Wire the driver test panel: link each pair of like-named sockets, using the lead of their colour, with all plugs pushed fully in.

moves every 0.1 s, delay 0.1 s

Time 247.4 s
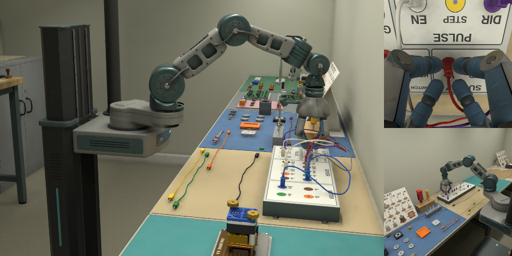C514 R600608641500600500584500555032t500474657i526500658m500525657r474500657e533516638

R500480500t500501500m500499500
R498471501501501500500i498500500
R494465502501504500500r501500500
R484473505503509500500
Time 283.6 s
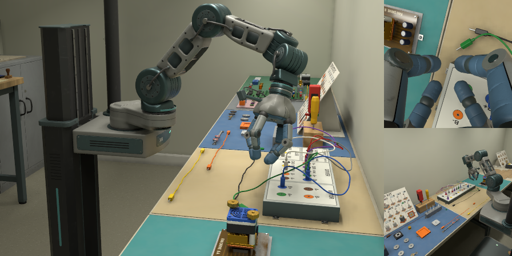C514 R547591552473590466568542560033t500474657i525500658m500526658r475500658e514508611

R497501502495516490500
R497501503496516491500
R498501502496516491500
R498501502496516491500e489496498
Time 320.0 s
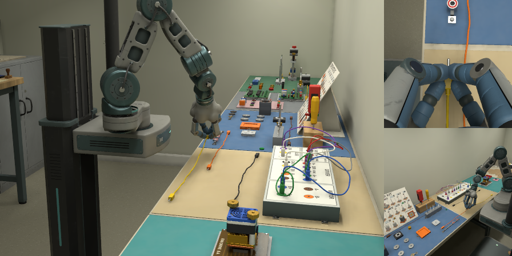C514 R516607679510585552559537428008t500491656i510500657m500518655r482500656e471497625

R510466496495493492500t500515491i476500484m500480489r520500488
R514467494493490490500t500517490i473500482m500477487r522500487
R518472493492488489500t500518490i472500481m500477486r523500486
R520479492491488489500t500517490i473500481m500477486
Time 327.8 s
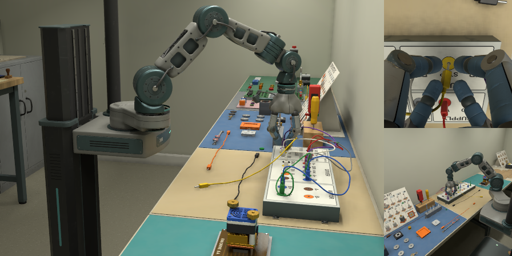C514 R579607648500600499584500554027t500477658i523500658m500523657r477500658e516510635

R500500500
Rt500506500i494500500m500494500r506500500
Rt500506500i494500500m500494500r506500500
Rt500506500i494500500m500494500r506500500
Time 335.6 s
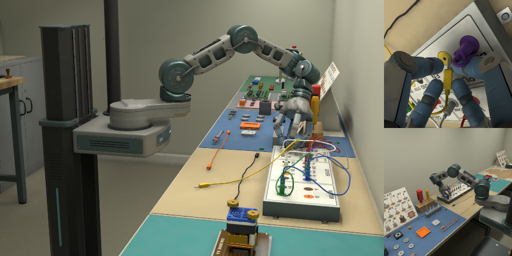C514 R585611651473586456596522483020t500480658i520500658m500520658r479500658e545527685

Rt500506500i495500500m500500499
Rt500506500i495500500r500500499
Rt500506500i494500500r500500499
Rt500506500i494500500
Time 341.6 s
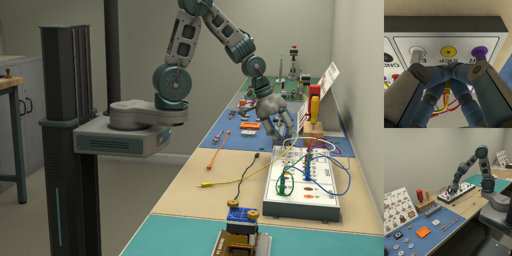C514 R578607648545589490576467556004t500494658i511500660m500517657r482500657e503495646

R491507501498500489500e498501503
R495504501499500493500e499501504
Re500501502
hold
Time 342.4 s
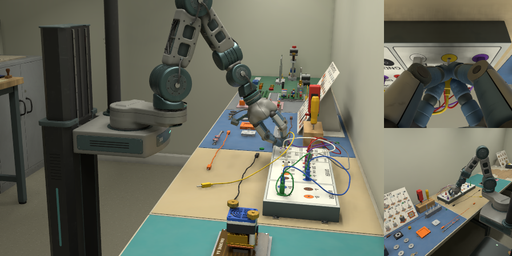C514 R575609649557581488571459557003t500494658i511500660m500517657r482500657e503495648

R495505501497500486500m499480489r520499489
R499504500498500488500t500518489i472500482m499479488r521499488
R503504500499499493500t500517490i473500483m499480489r520499489e505512509
R503504500t500518489i472500482m499479488r521499488e501507500
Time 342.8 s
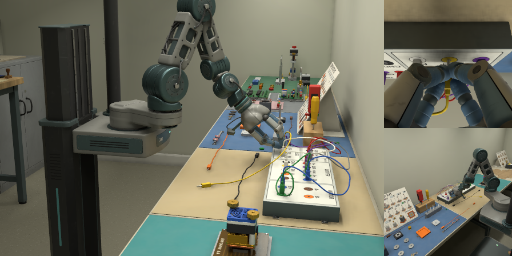C514 R575611649570570486563450559003t500494658i511500660m500517657r482500657e505500653

R502502498500500501500t500517490i473500483m499480489r520499489e498502494
R502500500501501504500m499480489r520499489e496500491
R501499500502501509500t500518489i472500482m499479488r521499488
R500499500503500513500t500520488i469500479m499476486r524499486e490495477
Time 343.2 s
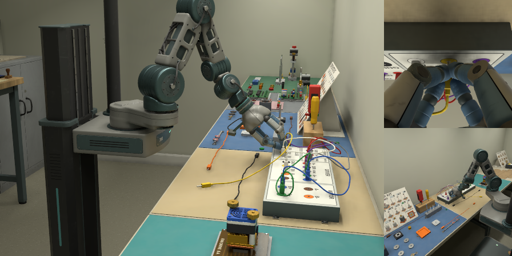C514 R576611649565574486566453558003t500495658i511500660m500517657r482500657e503500649

R499498500503499516500t500519488i470500480m499477487r523499487
R498498501503499516500t500518489i472500482m500479488r521500488
R500499501502500510500t500515491i474500484m500481490r518500490
R500499500501500504500t500517489i471500481m500479488r521500488
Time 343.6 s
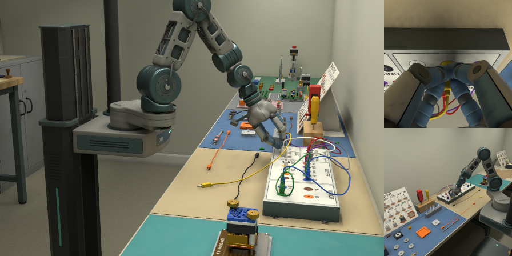C514 R575611649550586489574464557003t500495658i511500660m500517657r482500657e501498642

R499500500t500519488i469500479m500476486r524500486
Rt500521486i466500476m500474483r526500484
Rt500522486i465500475m500472483r527500483
hold
Rt500519488i469500479m500476486r524500486
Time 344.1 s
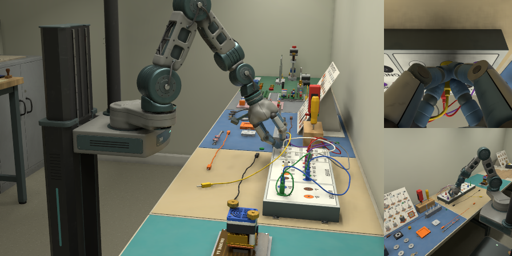C514 R575611649549586489574465557001t500496658i511500660m500516656r482500657e501498642

Rt500512492i477500486m500485492r516500492
R500501500501500502500t500506496i487500493m500494497r507500497
R501501500501500505500t500503498i492500495m500497499r503500499
R502502499501500508500t500504497i492500495
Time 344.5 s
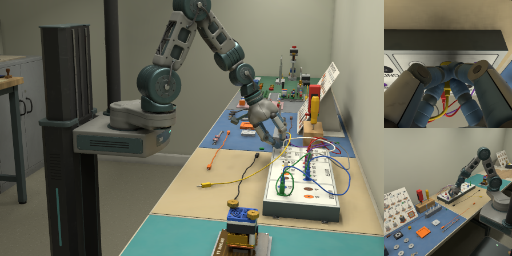C514 R575611649548587490575466557003t500494658i512500660m500517657r480500657e501498641

R502502500502500509500t500504497i492500495
R502501499502500507500m500496498r505500498
hold
Rt500504498i492500496
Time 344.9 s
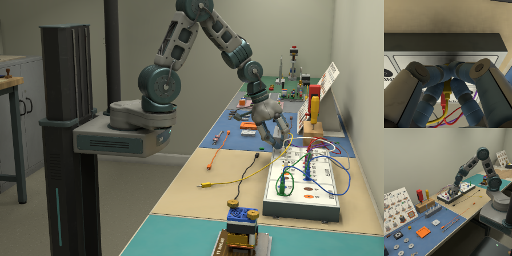C514 R575611649538592492578472556005t500494658i513500659m500517657r480500658e503499640

hold
R500501500t500503498i493500496
R500501500500500501500
R500500500500500502500
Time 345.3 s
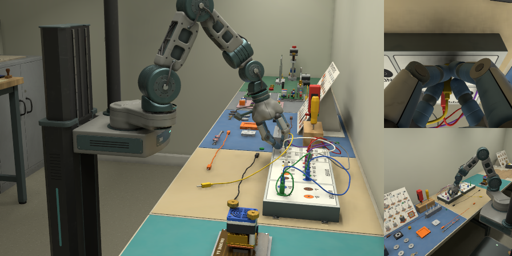C514 R575611649538592492578473556005t500494657i513500659m500517657r480500658e503499640

R500500500500500502500i493500496
R500500500501500502500t500503498i494500496
R500500500501500502500
R501500500500500502500
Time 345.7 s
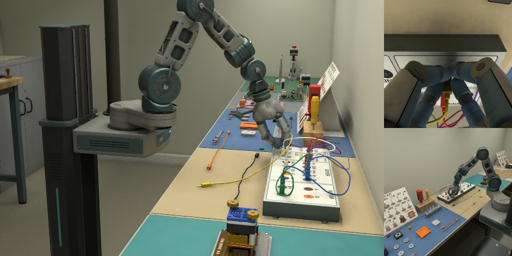C514 R575611649535593493579475556005t500494657i513500658m500518657r480500658e504499640

Rt500502498i494500497
R500501500500500501500
hold
hold
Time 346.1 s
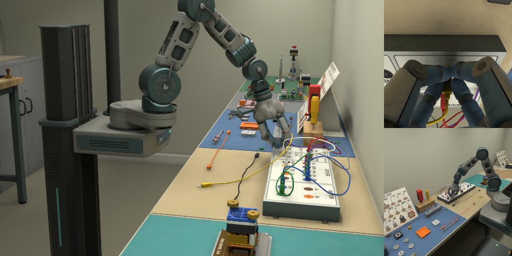C514 R575611649533594493579476556005t500493656i513500658m500518657r480500658e504499640

hold
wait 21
R501500500501500506500
R502500500503500512500
R503500499503500514500
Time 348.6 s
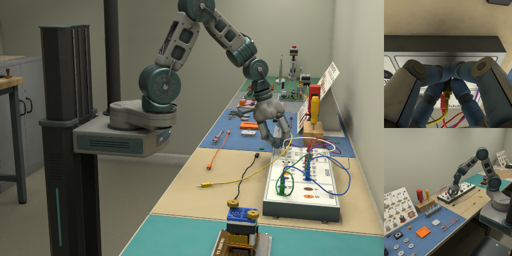C514 R575611649528596494581480556005t500493656i513500658m500518657r480500658e507500639

R502500499503500513500
R501500500502500509500
Rt500508496i486500492m500489494r512500494
Rt500519488i469500479m500472483r528500483
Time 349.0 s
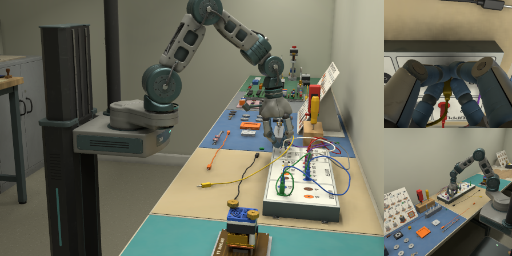C514 R575611649513599497583491555005t500493656i513500658m500517657r480500658e511501639

Rt500529479i456500463m500460469r541500469
Rt500529479i455500462m500460468r542500468
Ri455500462
Ri454500462
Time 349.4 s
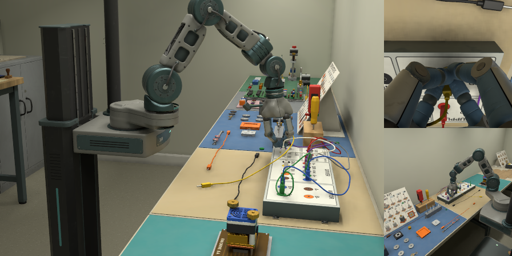C514 R575611649513599497583491555000t500499654i511500657m500514656r481500657e511502639

R500502500500500502500
R500503500501500505500i454500461
R500504500t500526481
R500506500i453500460
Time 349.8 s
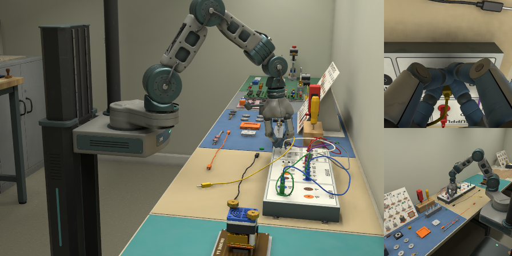C514 R575611649509600498583493555000t500499655i511500658m500514656r481500657e513502639

Rt500526480
Rt500526480
hold
Ri452500459
R500503500500500501500
R500503500501500503500
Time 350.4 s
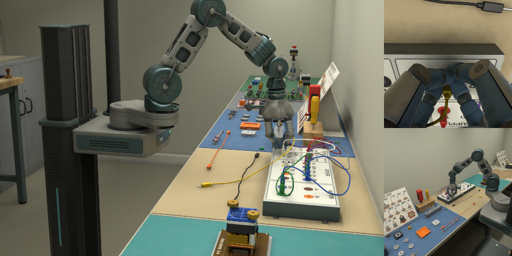C514 R575612649509600498583493555000t500499655i511500659m500514656r481500657e514503639

R501504500501500505500
R501505500501500505500
R500506500
hold
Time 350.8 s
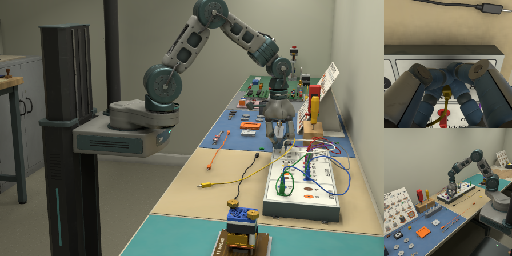C514 R575612649504600499584497555000t500499655i511500659m500514655r481500656e516504639

R500506500
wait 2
R500504500t500524481i455500461m500464471r539500470
R500503500t500510491i471500478m500477484r527500483
R500502500t500488500i498500494m500498498r506500497
R500499500t500478502i512500498m500509502r495500501
R501492500500500502500t500480503i512500499m500510502r495500501
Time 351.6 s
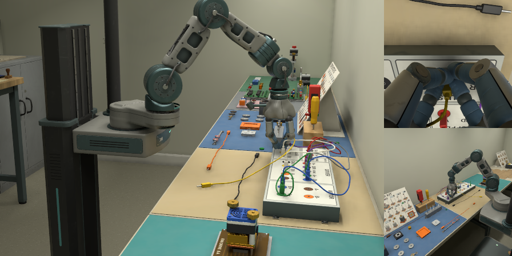C514 R575612649504600499584497555003t500494654i513500658m500516656r480500657e516504639

R504486499501500502500m500510502r495500501
R509486498501500502500t500495501m500506501
R513491497501500502500m500501500
R510496498
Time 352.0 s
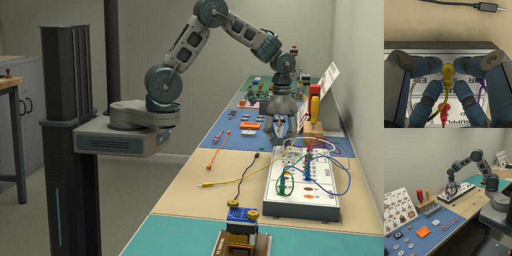C514 R577607648501600500584499555030t500477658i523500657m500526658r475500658e517504639

Rm500498500
Rr500500499
Rt500505500i495500500m500495500r506500500
Rm500495500
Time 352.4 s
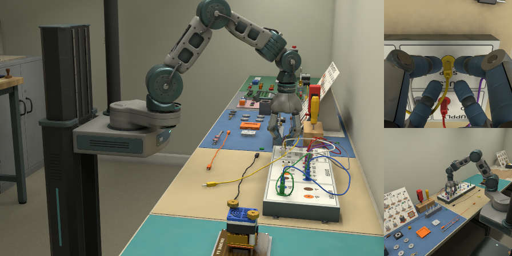C514 R579606648500600500584499555029t500476658i524500657m500524658r475500657e518504639

Rt500505500i495500500m500495500
Rt500505500i495500500m500495500r506500500
R501501500t500505500i495500500m500495500r506500500
Rt500505500i495500500m500495500r506500500
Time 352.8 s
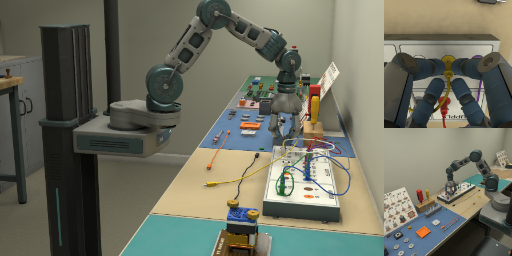C514 R579606648501600500584499555016t500483658i518500657m500518658r482500658e518504639

R500500500t500506500i495500500m500494500r506500500
Rt500505500i495500500m500494500r506500500
Rt500506500i495500500m500497500r506500500
Rt500500499i499500499m500500499r507500499
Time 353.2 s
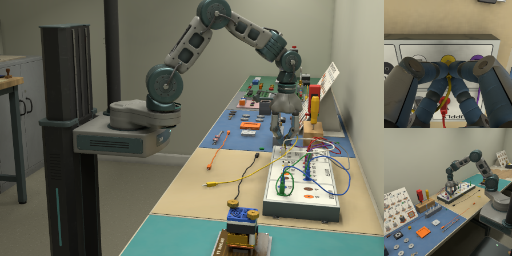C514 R579606648501600500584499555007t500488658i513500658m500514659r488500659e518504639

Rt500508496i490500495m500489494r511500494
Rt500508496i489500495m500488495r511500494
Ri489500495m500487495r511500494
Rt500507497i488500495m500487495r511500494
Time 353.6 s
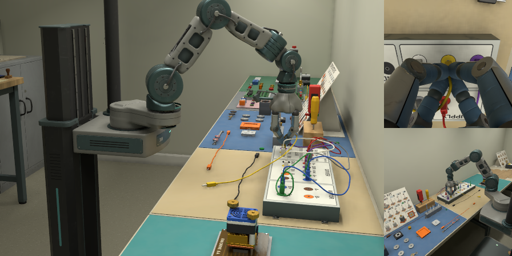C514 R579606648501600500584499555002t500491657i512500658m500512658r490500658e518504639

Rt500508496i487500493m500486493r512500493
R500502500i486500493m500485492r514500492
Rt500509495i485500492m500484491
R499502500t500510495i484500491m500483490r516500491
Rt500511494i483500490m500482489r517500490
R500503500i482500490m500481489r518500489
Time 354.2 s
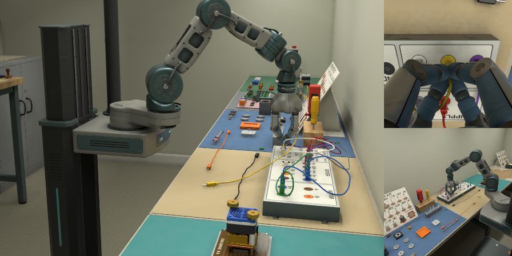C514 R579606648501600500584499555001t500492657i511500658m500512658r491500658e518504639

R500504500t500512493i481500489m500480488r519500488
R500505500t500512493i480500488m500478487r520500487
R499508500t500513492i479500487m500477486r521500486
R499511500t500514492i478500486m500476485r522500486
R500514500i477500486m500475485r523500485
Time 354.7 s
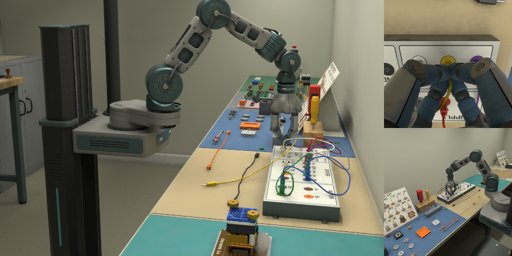C514 R579607648501600500584499555000t500493657i511500657m500512658r491500657e518504639

R500516500t500515491i476500485m500474484r524500484
R500515501t500516490i476500484m500473483r525500483
Ri475500483m500472482r526500482
Rt500517489i474500482m500471481r527500481
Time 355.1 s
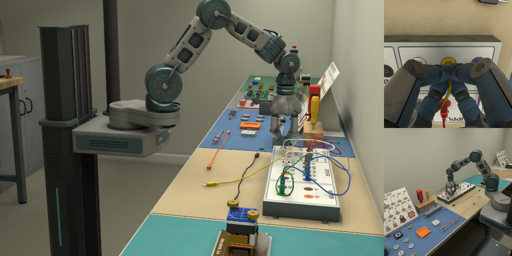C514 R579608648501600500584499554000t500493656i510500657m500511658r491500657e518505639

Rt500518489i473500482m500470480r528500480
Rt500518488i472500481m500469479r529500479
hold
R500511501t500510493i481500487m500479486r519500486
R500507501t500495499i500500497m500498496r499500496
R500504501t500484501i514500501m500512500r485500500
R500501501t500482502i517500502m500515501r483500501
